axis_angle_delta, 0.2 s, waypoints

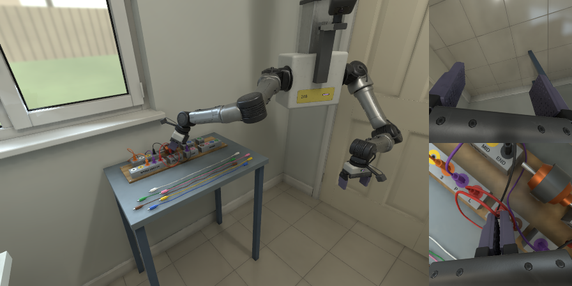R 136 -777 899, -15 -51 -85, -97 25 3, 4. L 449 8 765, 0 0 -100, 0 -100 0, 94. Base. Camera 1133 -693 1371, -90 12 -43, 15 99 -5

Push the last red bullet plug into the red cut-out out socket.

right position: -0.5 0.6 -0.8; rotation: 0.96 0.21 0.17 0.1; gripper: 0.0
left position: 0.0 0.0 0.0
base: 0.0 0.0 0.0
